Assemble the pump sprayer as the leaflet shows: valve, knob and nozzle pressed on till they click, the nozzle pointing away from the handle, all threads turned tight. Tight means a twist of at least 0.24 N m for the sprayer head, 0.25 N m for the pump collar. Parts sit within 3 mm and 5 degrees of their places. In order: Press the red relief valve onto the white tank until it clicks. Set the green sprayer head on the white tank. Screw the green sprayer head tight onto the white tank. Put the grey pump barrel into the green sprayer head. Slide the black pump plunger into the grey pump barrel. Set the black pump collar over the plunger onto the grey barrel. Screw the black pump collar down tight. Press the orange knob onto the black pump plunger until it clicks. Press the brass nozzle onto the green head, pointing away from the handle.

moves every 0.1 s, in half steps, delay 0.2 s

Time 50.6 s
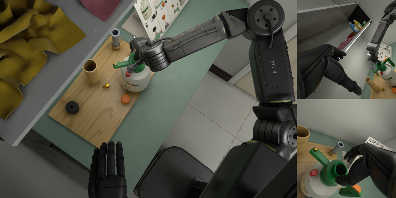C573 R507698347500600501458499591048t513509604i520569605m505570605r492534556l482533550e589632343 L495625249497582557504557418081t513510603i518411604m503410605r489410602l476412586e481637140

R506500499500358500500
R504500499498354502500e569548515
R502496502499358504500
R501496504499360504500
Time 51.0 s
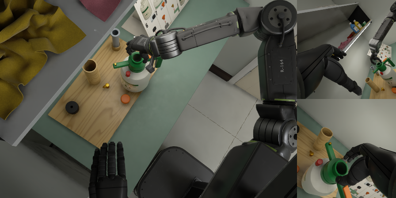C573 R508698347502600500409502542048t513509604i520569605m505570605r492534556l482533550e602637346 L495625249497582557504557418081t513510603i518411604m503410605r489410602l476412586e481637140

R499494504499358506500
R498496502497354505500
R498496498495352505500
R499508496495380505500e419540499
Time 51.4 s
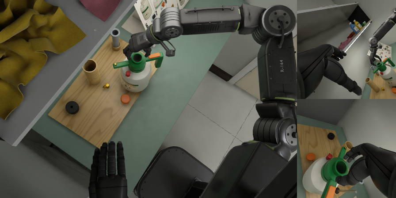C573 R508698348502600501402502478048t513509604i520569605m505570605r492534556l482533550e604643347 L495625249497582557504557418081t513510603i518411604m503410605r489410602l476412586e481637140

R499524494495424505500e443528497
R501540494
R503548495
R504542497500530500500
